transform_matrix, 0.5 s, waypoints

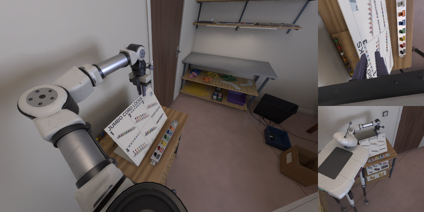R 780 -56 311, 0 -1 -100, -68 -73 1, 19. Base. Camera 251 -21 676, 72 -19 -66, -25 -97 0
matrix: 0.734 -0.679 -0.001 0.780 -0.679 -0.734 -0.007 -0.056 0.004 0.006 -1.000 0.311; gripper: 0.019
base: 0.000 0.000 0.000

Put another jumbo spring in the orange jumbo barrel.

matrix: 0.735 -0.678 -0.001 0.812 -0.678 -0.735 -0.008 0.051 0.004 0.006 -1.000 0.290
